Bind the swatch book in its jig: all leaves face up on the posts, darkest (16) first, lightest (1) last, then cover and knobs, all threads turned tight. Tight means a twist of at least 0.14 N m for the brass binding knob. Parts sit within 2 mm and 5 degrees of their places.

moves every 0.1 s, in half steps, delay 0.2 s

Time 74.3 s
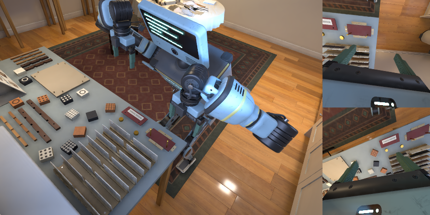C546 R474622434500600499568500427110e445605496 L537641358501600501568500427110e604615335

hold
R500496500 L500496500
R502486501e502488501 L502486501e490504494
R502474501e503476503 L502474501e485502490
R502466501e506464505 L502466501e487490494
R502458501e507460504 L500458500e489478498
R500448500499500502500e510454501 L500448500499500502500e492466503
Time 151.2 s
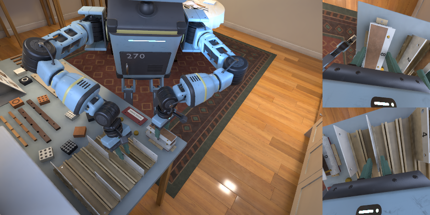C546 R482682348527594479437500422024e407598394 L521682379500600501437500422057e590610410

L498518499
R500500500500500500476 L500508500500500500516
hold
hold
hold
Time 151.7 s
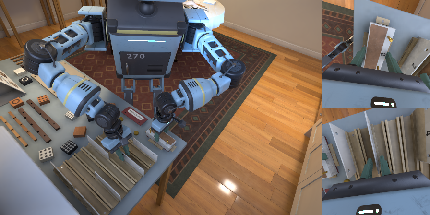C546 R482684348527594479437500422007e407599394 L521688379500600501437501422071e589614409

R502498501 L500498500
R502488501 L500486500
R502472501501500498500 L498470499499500502500
R502446504505500494500e485474508 L493452496492500506500
R505426507512500489500 L485440493483500514500
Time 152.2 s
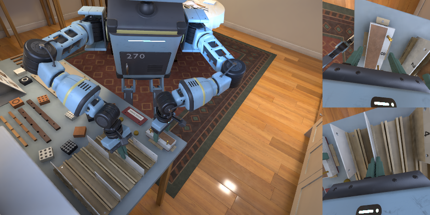C546 R482682348526594479437500423002e407598394 L521686379499600501437500422073e589613409

R508426515520500483500 L474442488470500522500
R515444529530500478500 L465448483461500530500
R523466544536500470500 L460452479456502536500e540498521
R533488557543500466500 L460452479456502539500
R536500565545500463500 L466458484461502533500
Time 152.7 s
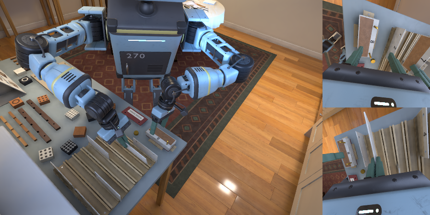C546 R485666353540591495438523425002e401595396 L515672376480595476440469426073e596608413

R536500565545502463500 L472466489469500526500
R532500561543502466500 L481478492480500517500
R525500551536500470500 L493490496491500508500
R517500533523500480500
R510500519512500489500
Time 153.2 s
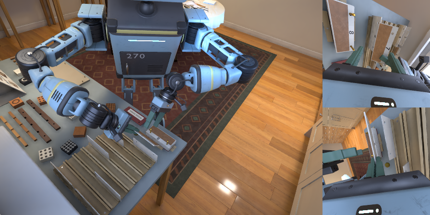C546 R494665369567568528453569444002e396610398 L507663372459577451451437440073e604612417

hold
R502500501501500498500
R500500500
hold
L498500499
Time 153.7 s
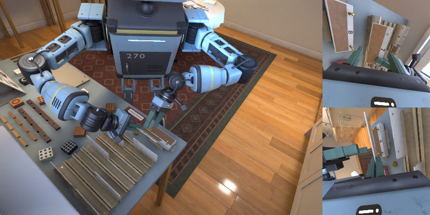C546 R496665373572560533459576450002e395615399 L507663372459577451451436441073e604612417

hold
hold
hold
L497508495
L489516488498500499500
L485524484
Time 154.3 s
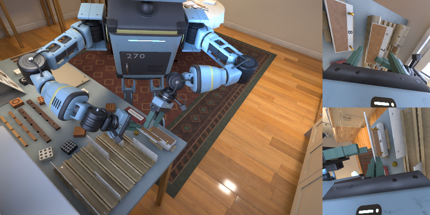C546 R496665373572560533459576450002e395616399 L507663372459577451451436441073e604612417

L484526481500498497500
L489520485
L494510492498500499480
hold
hold
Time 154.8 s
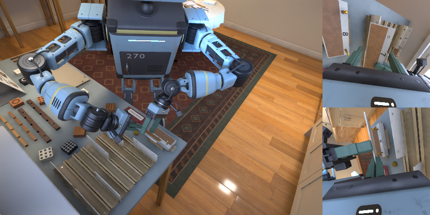C546 R496665373572561533459576450002e395615399 L504668368461577450450437441073e599616415

hold
R500500500502500501522
L500500500500500500494
hold
hold
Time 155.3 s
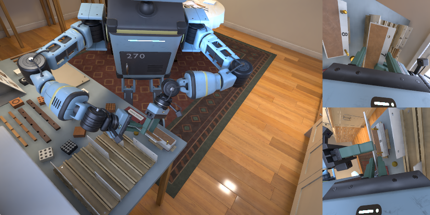C546 R496665373572561533459576450018e395615399 L504669368461577450450436441057e599616414

hold
R490494497 L507504504507500495500
R474488488497500500500 L518508510515498489500
R445486471489500506500 L530516518527498478500
R418492461481500516500e464464517 L540522527539500470500
R394506448472500523500e462456520 L548522530544500467500
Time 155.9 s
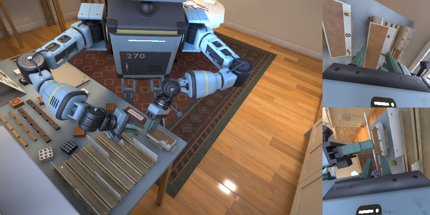C546 R493664372572561533459576450024e393615400 L506669369464581454448442438057e599614414

R384520442464500530500 L551522533544500464500
R376524438461500533500 L548522530542500467500
R373524439461500533500 L537522527535500472500
R373524436460500534500 L525522517524500481500
R375522437460500534500e468480528 L512520508511500491500
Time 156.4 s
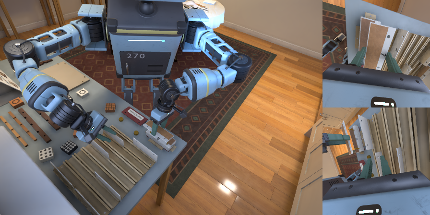C546 R465666358556582513444549433024e382605406 L518675377491599489437486423057e593607411

R375520437460500534500e470482529 L505514504504500495500
R381518439463500531500e473494525 L502506501
R400516448469500526500e478496523
R425512462476500522500
R460502476484500513500
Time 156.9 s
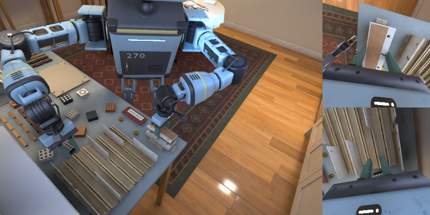C546 R431672341529594480436503423024e373602414 L521679379501600500437501423057e590608409

R487502491
hold
R500502500
hold
hold
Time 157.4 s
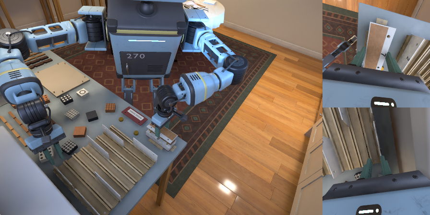C546 R420673335519593469437488424024e371602416 L522679379501600500437501423057e590609409

hold
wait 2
R497506497 L500502500
R494516492 L500504500
R492530488500498500500 L497508500e498498499
R492540488 L497514500e498500499
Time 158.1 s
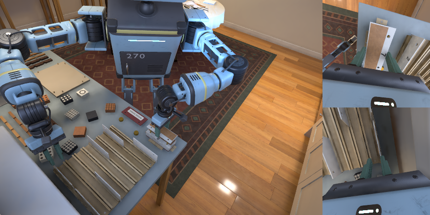C546 R420675335519593469437488424024e372602416 L522680379501600500437501423057e590609409

R494538492 L500522500
R497530497 L500526500
R498516499 L500526500
R498506499 L501522498
L500514500
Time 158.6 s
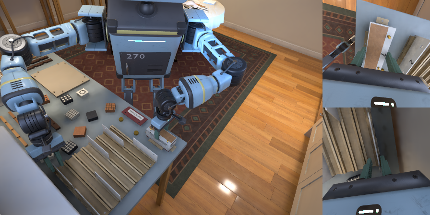C546 R418683333519593470437488423024e373606414 L521685379501600500437501423057e589611409

R500500500500500500476 L500506500502500501516
hold
L500500500
hold
R502500501 L500498500
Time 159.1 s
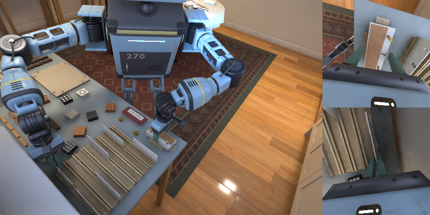C546 R418683333519593469437488423003e373606414 L521688379500600501437501423073e589613409

R503490503 L500486500
R503474505 L500470500496500502500
R506442508 L491452498488500508500
R512410510 L484440494481500516500
R527402521502500491500e490462515 L474440491471500525500e534476516
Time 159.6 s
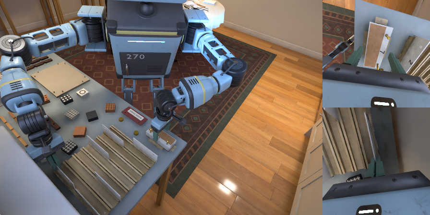C546 R418682333518594471437488423002e373606414 L521684378499600499437498423073e590611409

R542434531510500488500 L463450484460500534500
R568468535520500486500 L459454478455500537500
R590492543527500481500 L461456477456500536500
R602498551529500475500 L466458481463502531500
R603500555529500475500 L474466488471502525500
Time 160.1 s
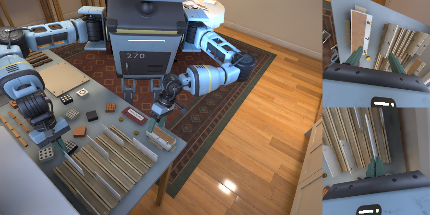C546 R430665340527594479436502423002e373599415 L512669374473590466443456430073e599608414

R602502553529500475500e528508474 L484480494481500516500
R605504553531500474500 L493492496
R603502552531500474500 L498498499499500502500
R602498551529500475500
R603498552529500475500
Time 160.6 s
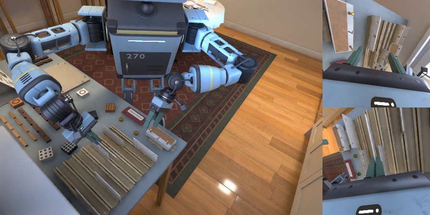C546 R462666356551586508442541430002e381603407 L507662372459577451451436441073e604612417

R603500552531500474500e536530476
R600500549529500475500
R594498547528500477500
R574498537521500481500
R549498523515502486500
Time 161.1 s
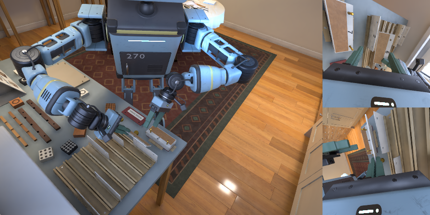C546 R487665368567569528453568443002e390610401 L507663372459577451451436441073e604612417

R524500512
hold
R500500500
hold
hold
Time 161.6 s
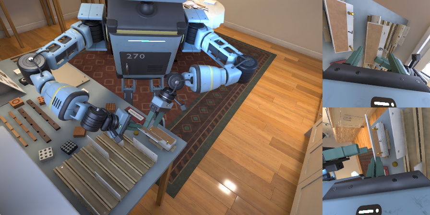C546 R496665373572561533459576450002e395615399 L507663372459577451451436441073e604612417

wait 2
L497510495502498501500
L492520491502496501500
L489528488502494501500
L490530487502494501500
L492522491
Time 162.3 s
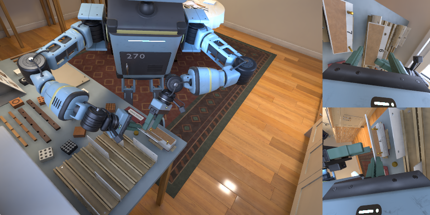C546 R496665373572561533459576450002e395615399 L506665370460577451453436439073e603613416

L494512495500498500480
hold
hold
hold
R500500500500500500522
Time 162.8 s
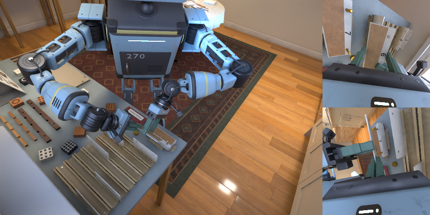C546 R496665373572561533459576450002e395615399 L504670369461577450454436438057e600617415

L500500500500500500494
hold
hold
R498498499 L502500501501500498500
R490492497 L507502504507500495500
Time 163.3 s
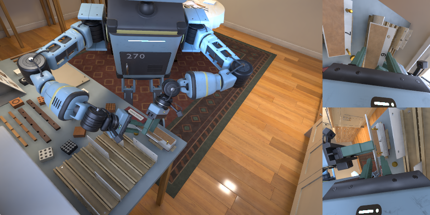C546 R496665373572561533459576450024e395615399 L504670369461577450454436438057e600617415

R477488493500500503500 L516506509515502489500
R459490496494498513500 L528514516527502478500
R445494500488494524500 L539520523536502470500e481456486
R434506509480492536500 L546520529541504464500
R431522519474490546500 L548520530545504463500
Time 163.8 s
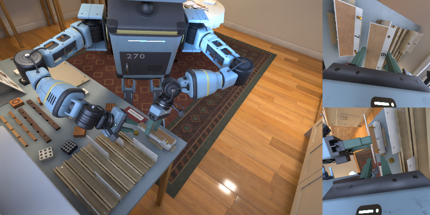C546 R489663372568566532455572447024e392613400 L509672371470588463447452430057e599613414

R428528525471490549500e489434509 L545520528543504466500
R428526522471490549500 L536520523533504473500
R426524521471490552500 L524520515521502481500
R429524521473490550500 L512520508511500491500
R440518517476492543500 L506512502504500495500
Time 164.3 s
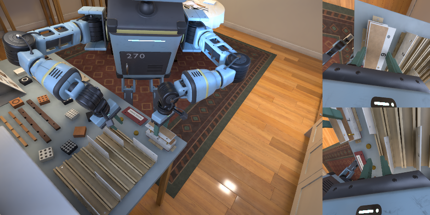C546 R470669377531594516437533429024e387597403 L520677378497600497437496423057e591606410

R454512513483494533500 L503506500
R472506508490496521500
R489504504495498509500
hold
hold
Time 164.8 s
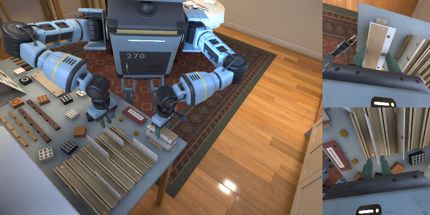C546 R457673381501600500436501423024e389589404 L522680379500600501437501423057e590608409

R500500500
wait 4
R500508500 L500502500
R500518500 L499504502
R499534502502498501500e509508492 L499508502
R499544502 L500512500
R500542500 L500520500
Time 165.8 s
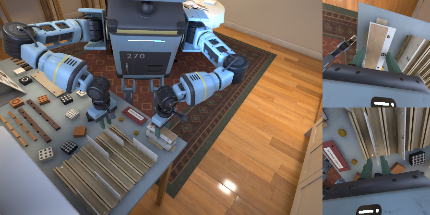C546 R457675381500600500436500423024e389590403 L521680379500600500437501423057e590608409

R500534500 L500528500
R500518500 L498524499
L500520500
hold
R500500500500500500476 L500504500500500500516
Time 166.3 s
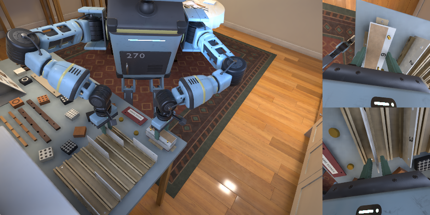C546 R457684381500600501437500422024e392594401 L521685379500600501437501423057e589611409

hold
hold
hold
R500498500 L500498500
R500488500 L500486500499500502500
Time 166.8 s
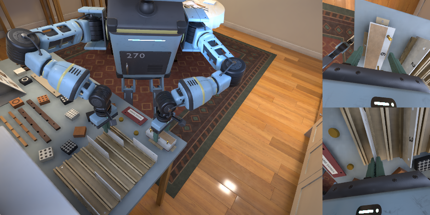C546 R457684381500600500437500422002e392594401 L521687379500600501437501423073e589612409

R500472500501500498500 L497470500497500503500
R502448501505500494500 L490452497489500509500
R506428502512500489500 L481444489477500517500
R521428500522500484500 L469444484467500527500
R542442494528500477500 L463450481460500534500e541492520
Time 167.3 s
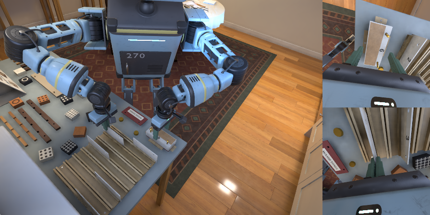C546 R457678381502600502437503422002e389591403 L520681379497600497437496423073e591609410

R569468488536500470500e530518478 L460452479457500537500
R589488482542500467500e550540464 L462454480457502537500
R599498477544502464500e561558460 L467460483463502531500
R600502478545502463500 L476470488472500523500
R595502479541502464500 L485484493484500513500
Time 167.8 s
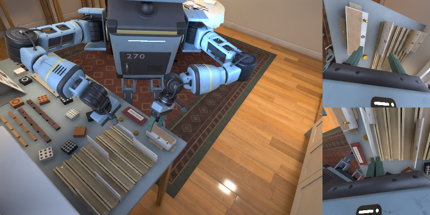C546 R471665379524592530442538428002e394594400 L510667373468587462445450433073e601608415

R579502481535502469500
R554500486523502480500 L500498500499500502500
R529500494512500489500
R513500498
R503500500
